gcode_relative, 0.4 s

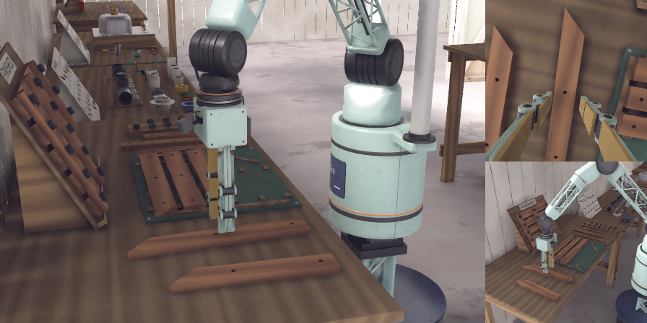R 612 560 58, 1 1 -100, 6 -100 -1, 62. Base. Camera 857 1799 613, -22 -92 -33, -97 23 -1

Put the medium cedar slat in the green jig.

G91 G1 X-3.5 Y3.6 Z-13.5
